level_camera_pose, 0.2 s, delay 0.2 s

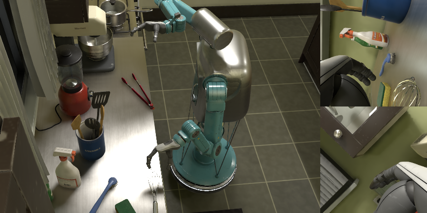R -28 1157 1438, -40 0 -92, -92 -4 40, 96, tips 15 -12 123, 21 106 124, 4 106 125. L 58 1492 934, -19 77 -60, 95 29 8, 77, tips 15 -1 124, 21 -93 126, 4 -93 125. Camera 1592, 3 76 65, 100 -4 0
R493789609460500408408496540096t500500500i500500500m500500500 L514873484481577440595529508077t500500500i500500500m500500500

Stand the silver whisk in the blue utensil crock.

L514876482481577440595529508068t500489501i500507501m500504500
